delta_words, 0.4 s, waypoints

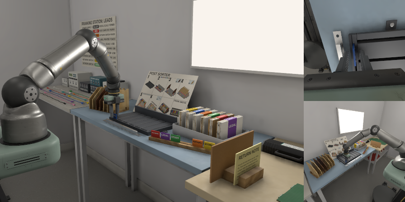R -220 400 1471, 0 100 0, 77 0 63, 26. Base. Camera 1238, 0 21 98, 100 0 0

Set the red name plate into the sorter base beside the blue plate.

R right 2 up 9 near 2 close 1
